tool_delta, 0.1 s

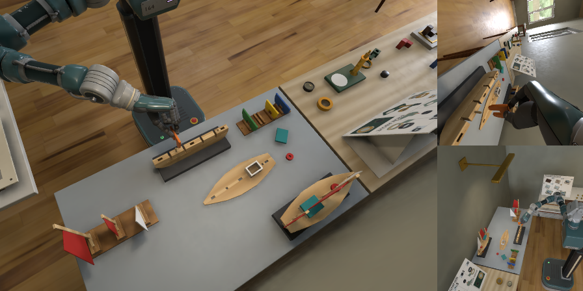R -93 639 359, 39 76 -52, 86 -9 51, 0, tips 15 39 124, 16 55 126, 6 45 63, -10 42 56, -22 42 51. Base. Camera 825, 5 89 45, 100 -6 0

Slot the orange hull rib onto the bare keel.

R511472516500500500500t501512496i502489496m500500500r500500500l500500500 B500500500
